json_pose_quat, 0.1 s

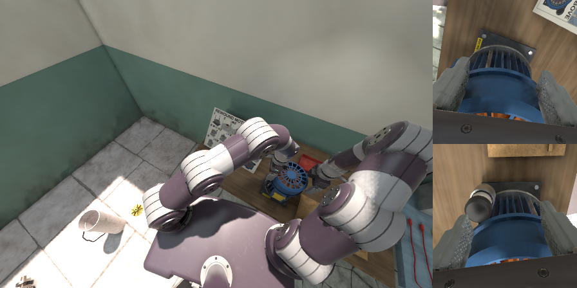R 378 -360 211, 0 0 -100, -100 10 0, 80. L 394 -171 211, 0 0 -100, 100 -9 0, 80. Base. Camera 12 16 914, 55 16 -82, 27 -96 0
{"right": {"position": [0.378, -0.360, 0.211], "rotation": [0.001, -0.673, 0.740, 0.000], "gripper": 0.080}, "left": {"position": [0.394, -0.171, 0.211], "rotation": [0.002, 0.738, 0.675, 0.001], "gripper": 0.080}, "base": [0.000, 0.000, 0.000]}

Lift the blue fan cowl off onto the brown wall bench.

{"right": {"position": [0.378, -0.354, 0.201], "rotation": [0.001, -0.673, 0.740, -0.001]}, "left": {"position": [0.393, -0.176, 0.201], "rotation": [0.004, 0.738, 0.675, 0.001]}, "base": [0.000, 0.000, 0.001]}
